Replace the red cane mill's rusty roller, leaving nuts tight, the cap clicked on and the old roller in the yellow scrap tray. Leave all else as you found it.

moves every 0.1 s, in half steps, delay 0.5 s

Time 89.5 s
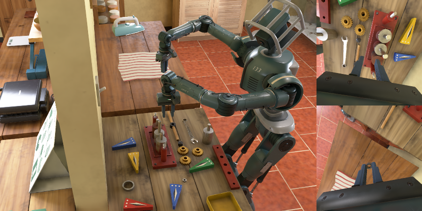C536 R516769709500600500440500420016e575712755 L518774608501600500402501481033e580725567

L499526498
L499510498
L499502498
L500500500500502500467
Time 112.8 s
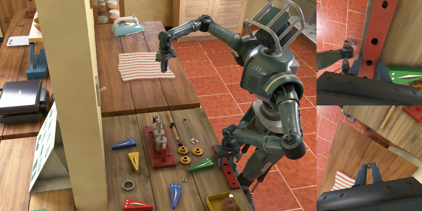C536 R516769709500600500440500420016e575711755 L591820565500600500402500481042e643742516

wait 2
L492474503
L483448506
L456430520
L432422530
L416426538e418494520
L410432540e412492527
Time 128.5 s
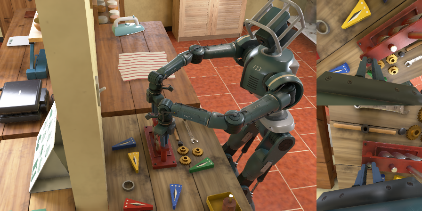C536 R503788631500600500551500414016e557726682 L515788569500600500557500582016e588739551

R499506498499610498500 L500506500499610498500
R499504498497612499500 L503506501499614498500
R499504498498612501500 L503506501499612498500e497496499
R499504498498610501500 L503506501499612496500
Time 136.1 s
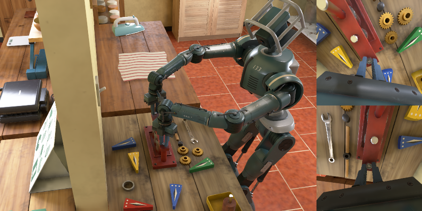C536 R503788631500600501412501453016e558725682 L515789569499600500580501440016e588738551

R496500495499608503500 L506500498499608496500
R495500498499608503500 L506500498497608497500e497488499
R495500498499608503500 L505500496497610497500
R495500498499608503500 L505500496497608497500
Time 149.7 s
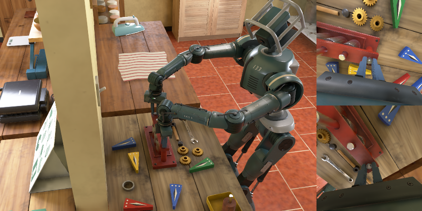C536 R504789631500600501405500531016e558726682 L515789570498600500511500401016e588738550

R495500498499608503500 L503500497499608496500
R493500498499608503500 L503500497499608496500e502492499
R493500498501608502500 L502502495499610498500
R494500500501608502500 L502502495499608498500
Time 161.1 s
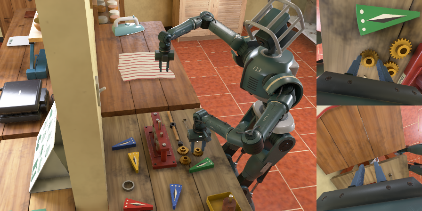C536 R516769709500600500600500506029e576705752 L559816589500600500402500480045e607752533

hold
hold
hold
hold
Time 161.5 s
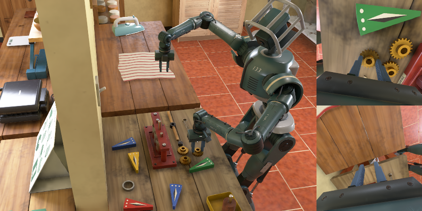C536 R516769709500600500600500506029e576705752 L559817589500600500402500480033e607752533

L496476501
L489452504
L469434513
L449430524
L435428531
L431430533
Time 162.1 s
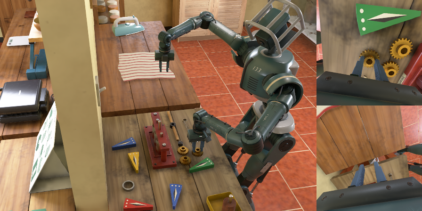C536 R516769709500600500600500506029e576705752 L559816589500600500402500480029e607752533

L431430533
L431430533
L433430532e455458554
L433430532e457458560
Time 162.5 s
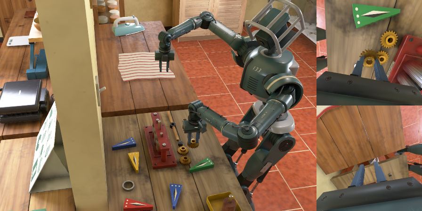C536 R516769709500600500600500506029e576705752 L551803593500600500402500480029e602747536

L433430532e459454565
L433432532
L430436531
L433448532
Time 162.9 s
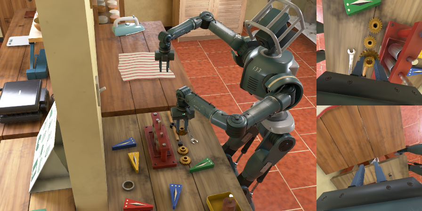C536 R516769709500600500600500506029e576705752 L536788600501600500402501481029e591741547

L437480531
L442512527
L457538517
L477550508
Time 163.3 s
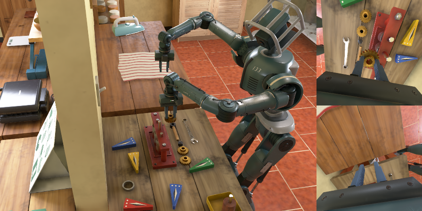C536 R516769709500600500600500506029e576706752 L521773607501600500402501481029e582731561

L492544501
L497528499
L500514500
hold
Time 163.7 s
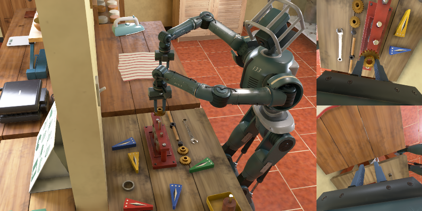C536 R516769709500600500600500506029e576705752 L508771614500600501402501481029e577726581

hold
hold
hold
hold
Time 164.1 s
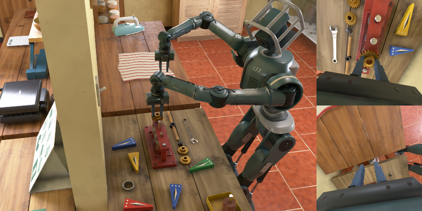C536 R516769709500600500600500506029e576705752 L506779614500600500402500481029e576730586

L503500501
L503506501
L502514499
L500516500
L500514500
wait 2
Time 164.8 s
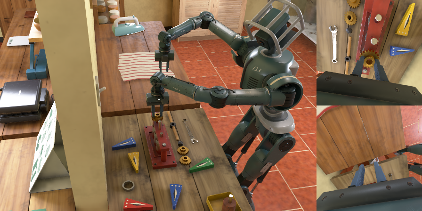C536 R516769709500600500600500506029e576706752 L507779614500600500402500481029e576731586

hold
L500506500
L500514500
L500516500
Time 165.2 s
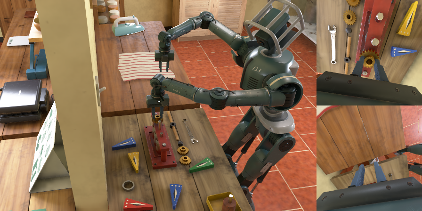C536 R516769709500600500600500506029e576706752 L507783614500600500402500481029e576732585

L500514500
hold
hold
hold
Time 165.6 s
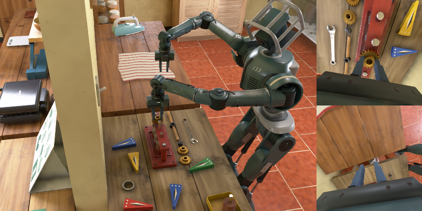C536 R516769709500600500600500506029e576705752 L507784614500600500402500480029e576733585

L502502499498500501515
hold
hold
hold
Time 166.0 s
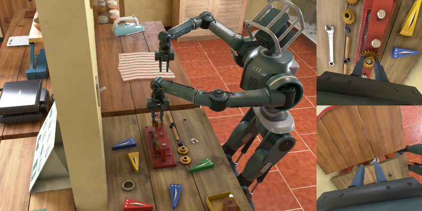C536 R516769709500600500600500506029e576705752 L507787614500600500402500480029e576734585

L502486499
L506464498
L516446490
L533442478e507474436
L551452463502498499500e517484411
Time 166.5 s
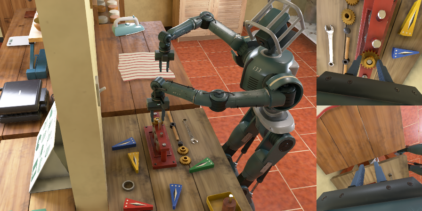C536 R516769709500600500600500506029e576705752 L507787614500600499402499480044e576735585

L570476452e529498395
L572506451
L563532457
L555554464
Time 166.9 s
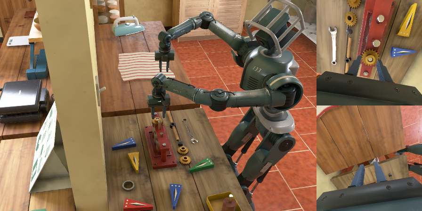C536 R516769709500600500600500506029e576706752 L508780613500600499402499481044e576732582

L550574468
L548586468
L546586467
L541584471
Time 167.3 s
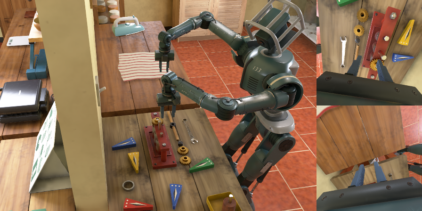C536 R516769709500600500600500506029e576705752 L522774604499600500402499480044e582731561

L531580479
L521568488e518522485
L513550493
L505528496
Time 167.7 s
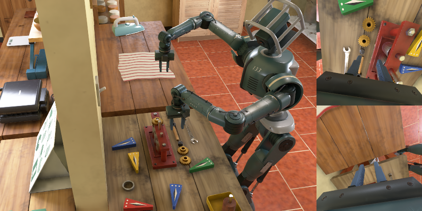C536 R516769709500600500600500506029e576705752 L533789597500600500402499480044e590740548

hold
hold
L500500500
hold
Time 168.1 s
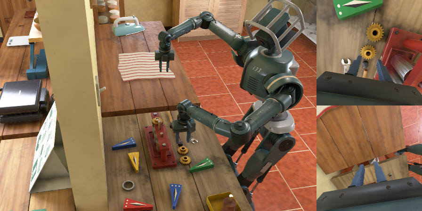C536 R516769709500600500600500506029e576705752 L540806592500600500402500480044e596747542

hold
L500516500
L498532501
L498536501500502500500
L499526503
L501514502
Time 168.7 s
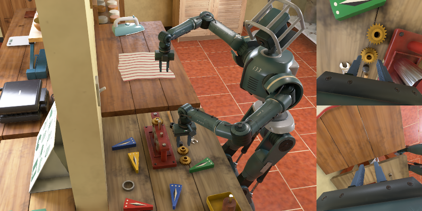C536 R516769709500600500600500506029e576705752 L540809591500600500402500480044e597748542

L500504500
hold
L502500499500500500460
L500500500500500500460
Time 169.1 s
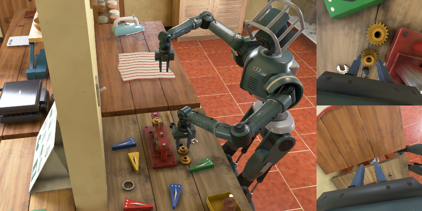C536 R516769709500600500600500506029e576705752 L540815591500600500402500480044e597751543

L500500500500500500460
L500500500500500500466
hold
hold
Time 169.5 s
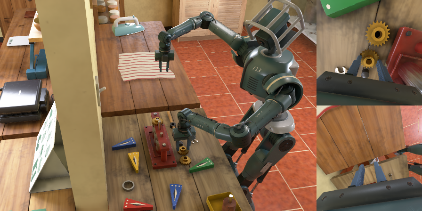C536 R516769709500600500600500506029e576705752 L540817592500600500402500480044e597752543

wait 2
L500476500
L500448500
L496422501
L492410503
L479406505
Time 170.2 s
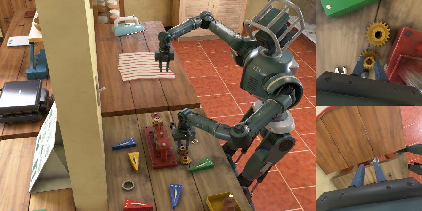C536 R516769709500600500600500506029e576705752 L540817592500600500402500480029e597752543

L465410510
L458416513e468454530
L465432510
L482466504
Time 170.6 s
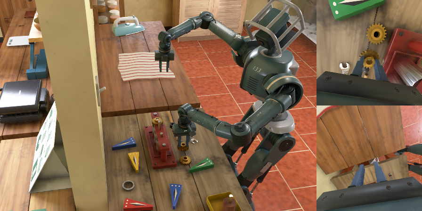C536 R516769709500600500600500506029e576705752 L540807592500600500402500480029e596748542

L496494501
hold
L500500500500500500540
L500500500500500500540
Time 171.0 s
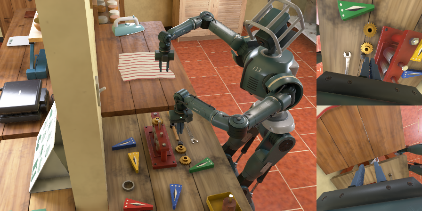C536 R516769709500600500600500506029e576705752 L533788593500600500402500480000e591739546

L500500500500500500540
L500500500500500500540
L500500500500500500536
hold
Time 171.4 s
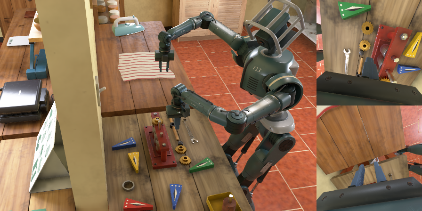C536 R516769709500600500600500506029e576705752 L531783594500600500402500481000e590736548

hold
hold
hold
hold
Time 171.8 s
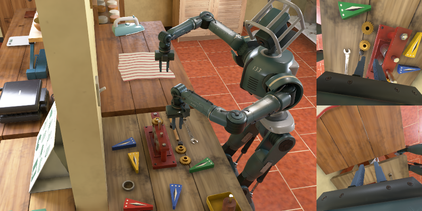C536 R516769709500600500600500506029e576705752 L531783594500600500402500481028e590736548

hold
hold
L506520500500500500490
L513542500
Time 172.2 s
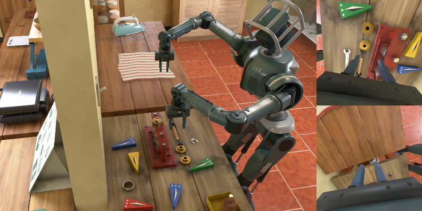C536 R516769709500600500600500506029e576705752 L531783594500600500402500481055e590736548

L518566498
L521580499
L522588501
L519586500
L515578499
L510564499
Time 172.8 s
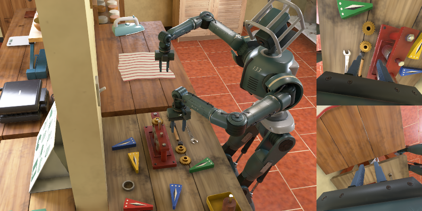C536 R516769709500600500600500506029e576705752 L533789594500600500402500481045e591739547

L506546500e504514501
L502528499
L498512501
hold
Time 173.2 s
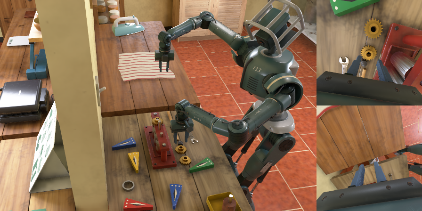C536 R516769709500600500600500506029e576705752 L537808594500600500402500480045e594748545

L500500500
L500500500500500500460
L500500500500500500460
L500500500500500500460
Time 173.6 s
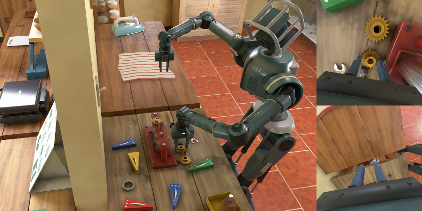C536 R516769709500600500600500506029e576705752 L538816594500600500402500480045e595752545

hold
hold
hold
hold
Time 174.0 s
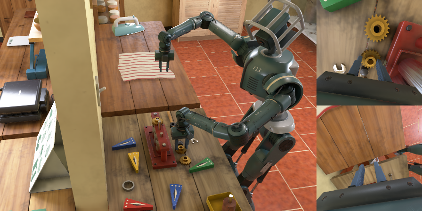C536 R516769709500600500600500506029e576705752 L538817594500600500402500480036e595752546

hold
L500476500
L500448500
L498422501
L496408501
L482404504
L467408508
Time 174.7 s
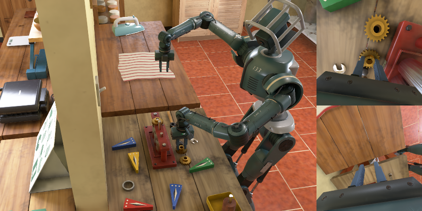C536 R516769709500600500600500506029e576705752 L538817594500600500402500480027e595752546

L459408510e471448527
L459408510
L461412510
L457422511
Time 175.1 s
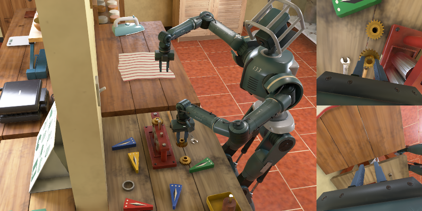C536 R516769709500600500600500506029e576705752 L538802594500600500402500480027e594746544

L445446513
L431470516
L429486516
L440496515
